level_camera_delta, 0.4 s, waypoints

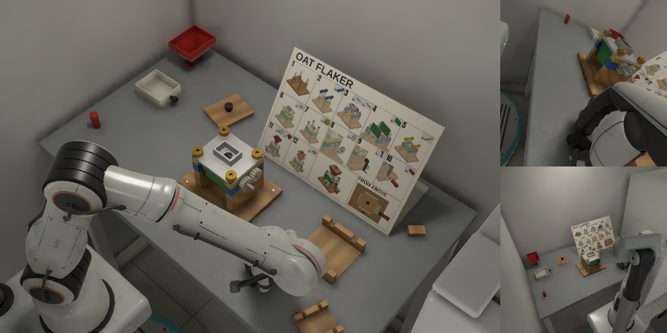R -5 1224 662, -8 100 -2, -25 0 97, 35, tips 21 38 176, 34 94 178, 9 95 178, -14 57 94, -30 55 85. Base. Camera 2101, -1 78 63, 100 2 0

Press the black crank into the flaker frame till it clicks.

R500500500500500500487t500506500i500492500m500491500r500500500l500500500 B500500500
